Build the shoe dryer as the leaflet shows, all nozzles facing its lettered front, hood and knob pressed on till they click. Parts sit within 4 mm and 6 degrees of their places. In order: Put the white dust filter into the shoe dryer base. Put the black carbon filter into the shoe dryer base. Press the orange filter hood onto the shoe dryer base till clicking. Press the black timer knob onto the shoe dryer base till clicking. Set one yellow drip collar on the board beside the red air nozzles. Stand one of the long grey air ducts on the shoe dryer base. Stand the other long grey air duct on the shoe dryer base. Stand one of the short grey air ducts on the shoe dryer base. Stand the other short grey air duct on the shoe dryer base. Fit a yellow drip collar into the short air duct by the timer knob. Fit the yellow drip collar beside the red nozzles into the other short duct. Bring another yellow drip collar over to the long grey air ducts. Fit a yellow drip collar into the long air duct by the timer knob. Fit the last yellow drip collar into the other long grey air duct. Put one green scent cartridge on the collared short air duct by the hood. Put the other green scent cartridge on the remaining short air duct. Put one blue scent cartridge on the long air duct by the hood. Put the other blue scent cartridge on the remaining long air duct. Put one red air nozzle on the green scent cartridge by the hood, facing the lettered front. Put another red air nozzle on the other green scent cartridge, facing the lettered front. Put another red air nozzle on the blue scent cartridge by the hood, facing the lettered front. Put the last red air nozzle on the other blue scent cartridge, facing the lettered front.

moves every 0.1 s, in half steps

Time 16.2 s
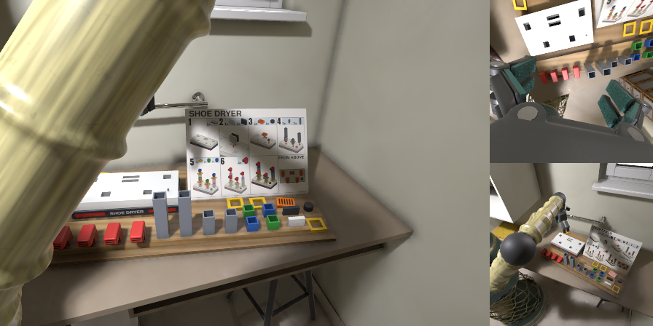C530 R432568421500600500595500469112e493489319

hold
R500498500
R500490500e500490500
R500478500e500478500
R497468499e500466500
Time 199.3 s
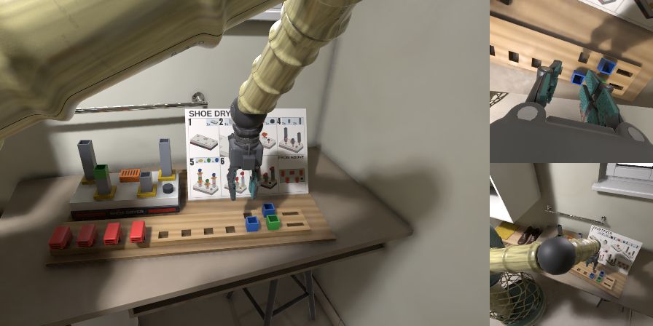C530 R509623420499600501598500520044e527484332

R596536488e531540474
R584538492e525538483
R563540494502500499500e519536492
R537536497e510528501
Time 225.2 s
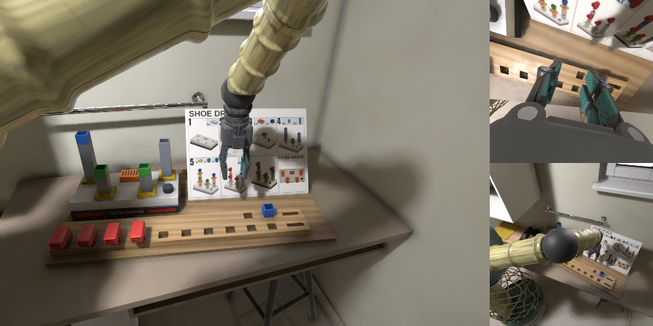C530 R499616435500600501598500519044e521483342

R596540486
R595546487
R584550489
R567552491e523546494
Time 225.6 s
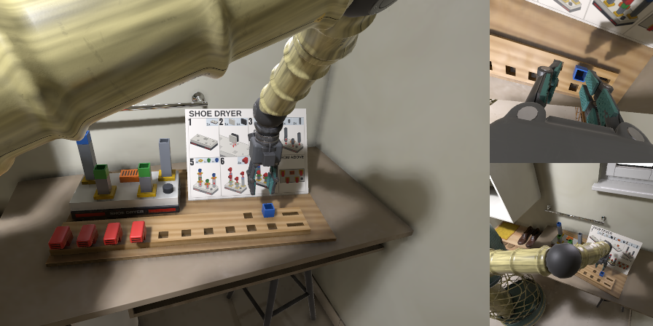C530 R522627432500600501598500519044e528492337

R549554494
R527544497
R509532499
R500518500
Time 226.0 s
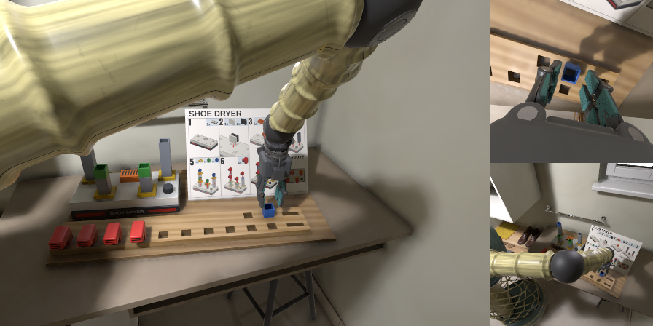C530 R527636431500600501598500519044e530500338

R497508499
hold
hold
hold
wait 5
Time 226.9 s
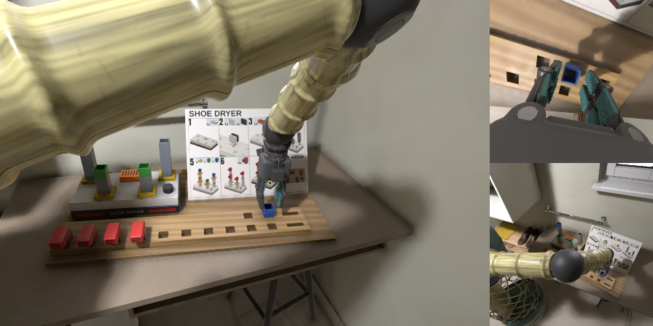C530 R527637431500600502598500519044e530500339

R497510499
R497522499
R500530500
R500530500
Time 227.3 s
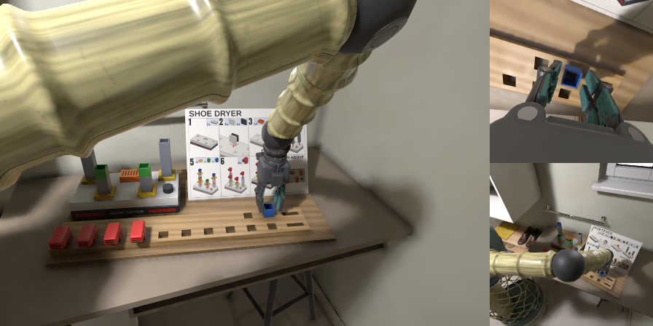C530 R527640431500600501598500519044e529503341

R497524499e502520506
R497516499
R500508500500500500500
hold
